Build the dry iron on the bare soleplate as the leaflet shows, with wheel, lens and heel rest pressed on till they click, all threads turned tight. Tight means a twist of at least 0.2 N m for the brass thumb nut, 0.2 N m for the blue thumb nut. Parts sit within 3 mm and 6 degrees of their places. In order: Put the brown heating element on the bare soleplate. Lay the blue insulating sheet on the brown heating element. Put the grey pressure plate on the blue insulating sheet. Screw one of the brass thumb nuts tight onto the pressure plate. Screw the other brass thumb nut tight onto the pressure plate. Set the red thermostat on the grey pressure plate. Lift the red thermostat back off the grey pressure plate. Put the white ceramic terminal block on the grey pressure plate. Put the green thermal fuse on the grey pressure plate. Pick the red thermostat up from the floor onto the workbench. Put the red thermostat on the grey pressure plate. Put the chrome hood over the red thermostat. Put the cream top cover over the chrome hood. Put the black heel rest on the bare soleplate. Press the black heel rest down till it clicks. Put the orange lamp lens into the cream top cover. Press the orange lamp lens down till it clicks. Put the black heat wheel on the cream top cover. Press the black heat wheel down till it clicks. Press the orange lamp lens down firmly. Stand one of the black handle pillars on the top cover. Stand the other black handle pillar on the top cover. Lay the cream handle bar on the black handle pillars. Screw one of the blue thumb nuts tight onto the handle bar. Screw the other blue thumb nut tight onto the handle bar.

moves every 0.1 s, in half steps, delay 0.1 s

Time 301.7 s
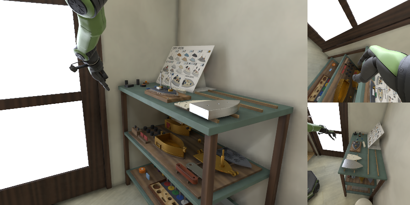C515 R445548482546585523459497591023t515520625i515573625m507544574r490540566e460471390

hold
R500500500500500500500
R498504501
R498508501e498510501
R500516500e500518500
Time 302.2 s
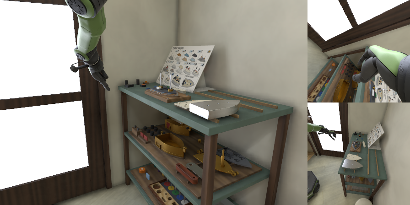C515 R445549482546585523459497591023t515520625i515573625m507544574r490540566e459472390

R500522500e502524499
R500528500e502530499
R500534500e502536499
R499540498e500542500
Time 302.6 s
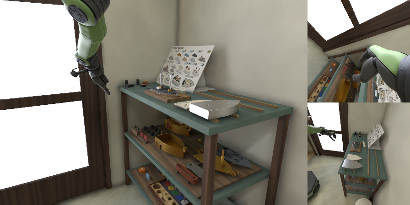C515 R445555483546585524459497591023t515520625i515573625m507544574r490540566e460478390

R499546498e497546499
R499552498e494550500
R500552500e494550500
R498550501e496548499
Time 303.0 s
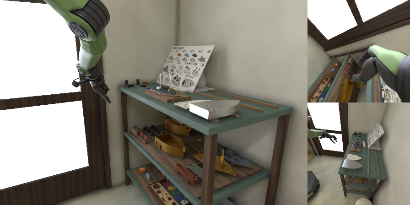C515 R445564482546586523459498591023t515520625i515573625m507544574r490540566e459486390

R500548500e498546501
R499544498e500544500
R499544498e500544500
R500544500e498544501
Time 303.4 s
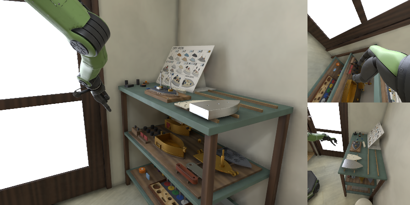C515 R445576482546586523459498591023t515520625i515573625m507544574r490540566e459498390

R500546500e498544501
R500544500e498544501
R499542498e500542500
R499542498e500542500
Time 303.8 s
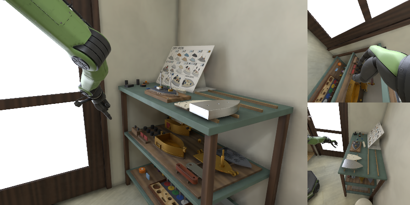C515 R445585482546586523459498591023t515520625i515573625m507544574r490540566e459508390

R500546500e498544501
R500544500e500544500
R500544500e500544500
R500546500e498544501
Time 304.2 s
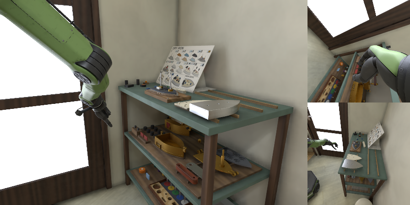C515 R445595483546586523459498591023t515520625i515573625m507544574r490540566e459518390

R499544498e500544500
R499544498e500544500
R500546500e498546501
R498548501e498546501
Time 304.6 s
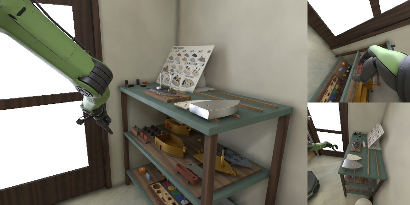C515 R445605482546586523459498591023t515520625i515573625m507544574r490540566e459528390

R500546500e498546501
R499546498e500546500
R499544498e500544500
R500544500e500544500
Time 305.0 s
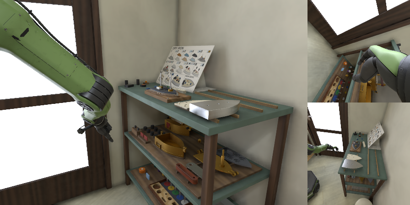C515 R445614482546586523459498591023t515520625i515573625m507544574r490540566e459535390

R500544500e500544500
R500546500e498546501
R500546500e498546501
R500546500e498546501
